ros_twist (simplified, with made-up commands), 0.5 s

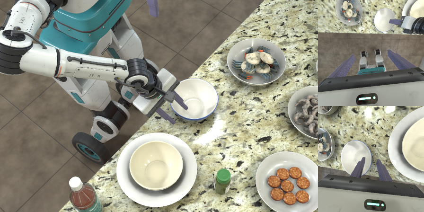R 503 -229 57, 29 28 -92, -25 -90 -35, 45. L 370 -42 309, 0 0 -100, 0 -100 0, 128. Camera 857 -807 1188, -31 43 -85, 86 51 -5

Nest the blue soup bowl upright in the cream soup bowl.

right_twist: {linear: {x: 0.000, y: 0.000, z: 0.000}, angular: {x: 0.00, y: 0.00, z: 0.00}}
right_gripper: {position: 0.001}
left_twist: {linear: {x: 0.000, y: 0.000, z: 0.000}, angular: {x: 0.00, y: 0.00, z: 0.00}}
left_gripper: {position: 0.128}
